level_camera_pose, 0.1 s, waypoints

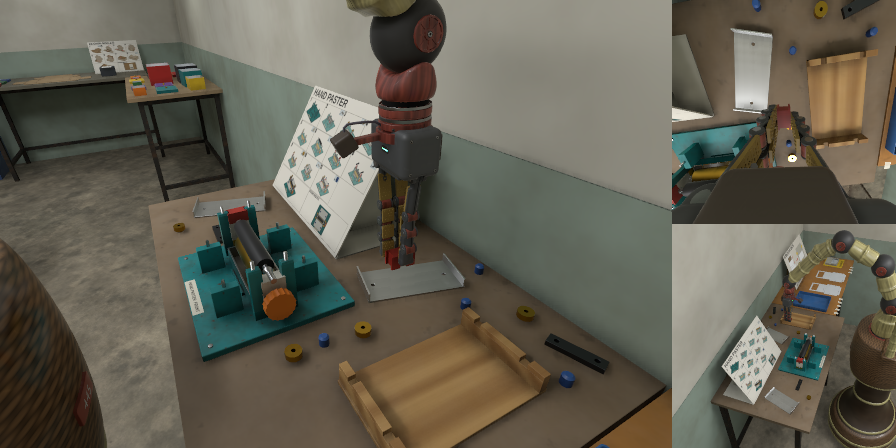R 84 299 464, 2 100 0, 36 -1 -93, 20. Base. Camera 433, -2 49 87, 100 3 0
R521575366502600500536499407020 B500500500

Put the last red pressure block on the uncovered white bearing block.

R497567367501600499541499409010
